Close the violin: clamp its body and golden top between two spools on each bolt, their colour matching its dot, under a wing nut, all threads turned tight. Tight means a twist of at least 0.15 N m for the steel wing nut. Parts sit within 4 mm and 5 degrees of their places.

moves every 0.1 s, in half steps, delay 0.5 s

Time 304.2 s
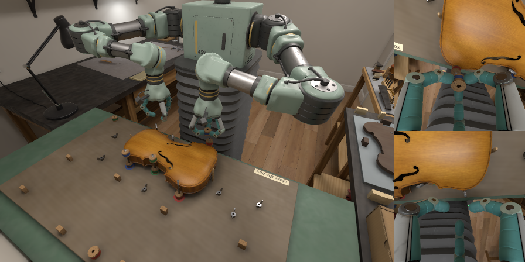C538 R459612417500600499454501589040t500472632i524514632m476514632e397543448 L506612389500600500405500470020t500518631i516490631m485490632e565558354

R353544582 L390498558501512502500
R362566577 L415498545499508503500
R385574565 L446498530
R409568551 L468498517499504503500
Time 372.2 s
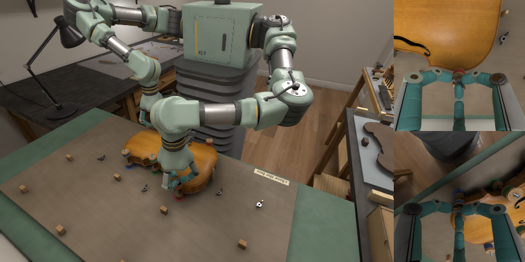C538 R457621413500600500498500400015t500478633i511506633m489506633e405522439 L485621342500600500600500502015t500513633i519489633m489493633e555560356

R505496504500662500500t500510493i482489485m518492485 L505496504500662500500t500486490i492509494m518513483
R505496504500662500500t500511492i481489483m519491483 L504496502500662500500t500486489m518513482
R504496502500662500500 L505496501500662500500
R505496501500662500500i481489484 L505496501500662500500
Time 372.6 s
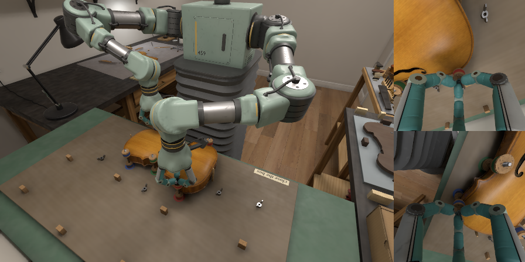C538 R457621413500600500437500422011t500483631i510506632m489504632e403527441 L485621342500600500580500440008t500512631i511491628m492494632e555557355

R505494501500662500500m518492484 L504496500498662501500
R504494500500662500500 L504496500498662501500
R504494500500662500500 L503496498498662501500i493509494m517514481
R503494498500662500500 L503496498500662500500
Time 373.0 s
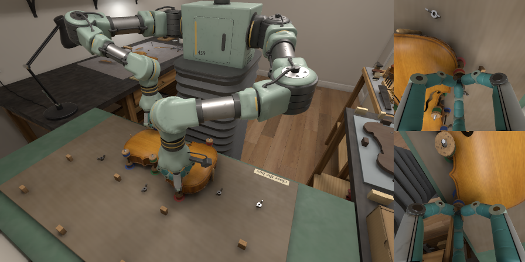C538 R456621413500600500400500498010t500483631i510506632m490504632e399535444 L485621343500600500505500400008t500513632i511492629m492494632e554551354

R503494498500662500500e496550514 L502496499500660500500
R502494496499662498500 L501496497500660500500e492486502
R501494497499662498500 L501496497498662501500t500485488i494509495m517515481
R501494497497662499500 L499496498498662501500
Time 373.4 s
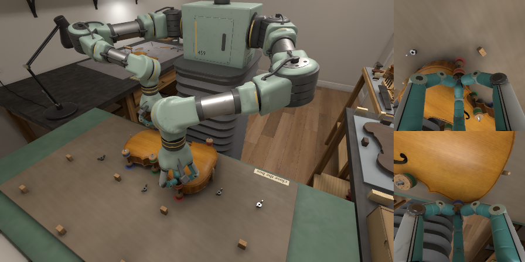C538 R457621414500600500434500575010t500483631i510505632m490503632e398544446 L485621343500600500427500432008t500513632i510492629m492494632e553546354

R501494497498662501500 L499496498498662501500
R499494498500662500500 L499496498499662498500
R499494498500662500500 L498496501499662498500t499485487i495509496
R497494499498662501500 L498496501499662498500
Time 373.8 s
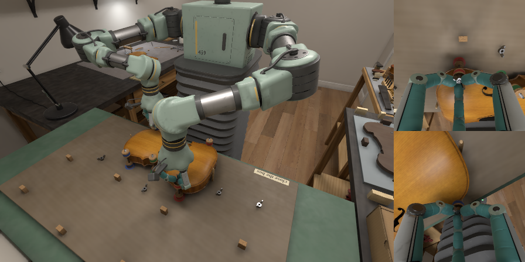C538 R457621414500600500526500597010t500484631i510505632m489503632e397555449 L485621343500600500402500522008t500513632i510492629m492494632e553542354

R497494499498662501500 L498496501500662500500
R497494502498656501500 L499496503500658500500t499488490i496505498m515512485
R497494502498616501500t500506495i487493489m513496489 L498496504500616500500t500495496i499503499m506506495
R498492504498564501500t500498499i500500497m500503496 L498494504498564501500t500501500i501500500m499500500
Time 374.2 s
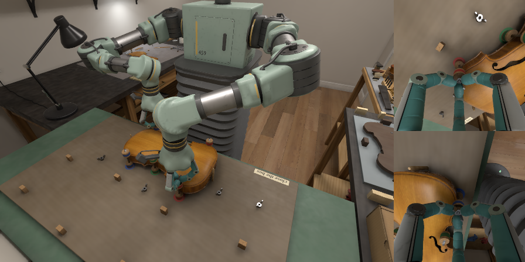C538 R458621414500600501585500552010t500484631i510505632m489503632e398561450 L486621342500600500445500583008t500513632i510492629m492494633e552540354

R498492504498520501500t500491502i511507500m489509500 L499494505500520500500t500502500i502499500m498499500
R499492505500496500500t500489503i514508501m487510501 L499494505500498500500t500504500i503498500m497498500
R500492504500488500500t500489503i514508502m486510502 L500494504500488500500t500504500i504498500m497497500
R502496503500482500500t500496500i507504501m493505501 L500494504500482500500t500511500i513495501m487492499
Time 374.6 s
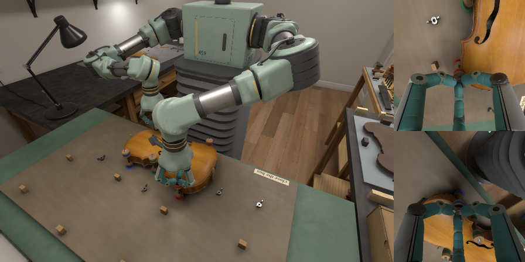C538 R457621413500600500595500470010t500484631i510506632m489503632e400570452 L485621342500600500527500596008t500513632i510492630m492494633e551537354

R503496501500446500500i502501500m498501500 L501496502500446500500t500510500i516494502m487493499
R503498501500404500500 L503498501500404500500t500508501i515495503m490495500
R501498502500368500500i499499500 L503498501500366500500t500503500i505499501
R501498502500350500500 L503498501500348500500t500501500i498502501
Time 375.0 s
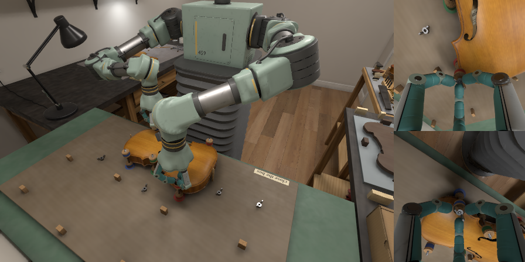C538 R457620413500600500589500455030t500475633i519511632m481511632e400572453 L485621342500600500542500591013t500516632i512490630m489493633e550536354

R501498502500342500500 L504498502500342500500
R501496502500340500500 L502498503500340500500
R501496502500340500500 L504498502500340500500
R501496502500340500500 L501496502498340501500
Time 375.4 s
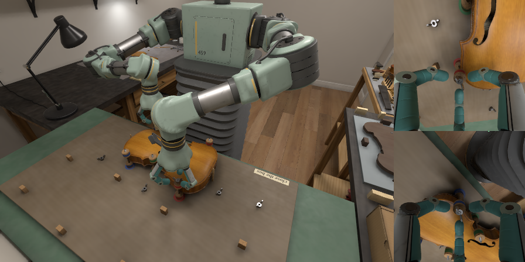C538 R457620413500600500599500485039t500473633i524514632m476514632e400570452 L485620342500600500511500599040t500526633i527484632m477487632e550536354

R502498503500340500500 L503498501500340500500e507530500
R502498503500340500500 L501498502500340500500
R501498502500340500500 L502498503500340500500
R501498502500340500500 L502498503500340500500
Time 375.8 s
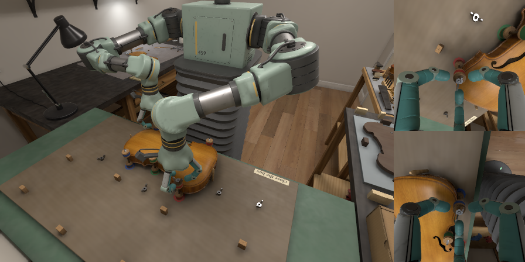C538 R457620413500600500577500564038t500473633i523513632m477513632e398561450 L485620342500600500433500574038t500527632i524486633m477486633e551539354

R501498502500340500500 L502498503500340500500
R501496502500340500500 L501496502500338500500
R502496503500340500500 L501496502500338500500
R501498502500340500500 L503498501500338500500
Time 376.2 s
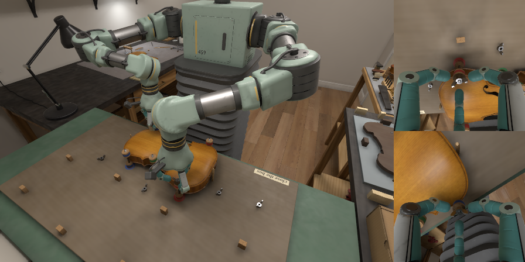C538 R457620413500600500501500600038t500473633i523513632m477513632e397552448 L485620342500600500400500498038t500527632i523487632m477486633e552542354

R501498502500340500500 L503498501500340500500
R501498502500340500500 L502498503500340500500
R501496502500340500500 L501496502500340500500
R501496502500340500500 L501496502500340500500
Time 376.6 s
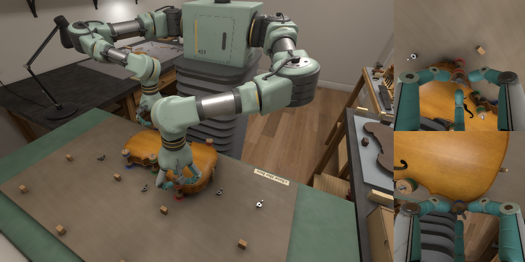C538 R457620413500600500424500565038t500473633i523513632m477513632e398543446 L485620342500600500437500422038t500527632i523487632m477486633e553546354

R501496502500340500500 L501498502500340500500
R501498502500340500500 L501498502500340500500
R501498502500340500500 L502498503500340500500
R501498502500346500500 L502498503500344500500e496544509
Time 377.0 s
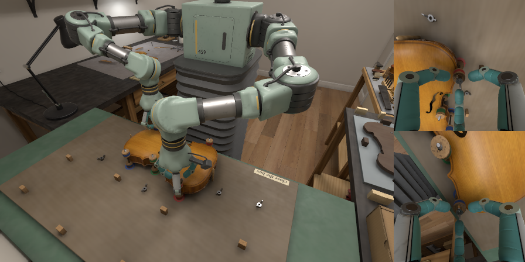C538 R457620413500600500401500485038t500473633i523513632m477513632e400535443 L485620342500600500519500402038t500527632i523487632m477486633e554550354

R501498502500384500500 L502498503500382500500
R502498503500430500500 L501498502500430500500
L501496502
hold
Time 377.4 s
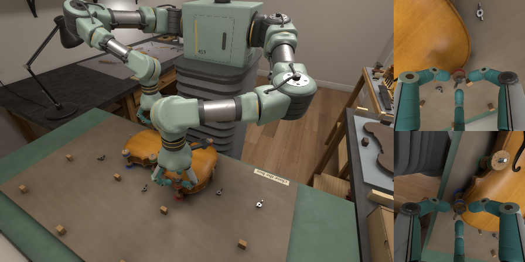C538 R457620413500600500448500415038t500473633i523513632m477513632e402527441 L485620342500600500587500450038t500527632i523487632m477486633e554555355

hold
hold
R501500502500494500500 L501500502498476501500
R503504501500490500500t500503499i496498499m504498499 L501504502498458501500t500497499i496502498m504502498
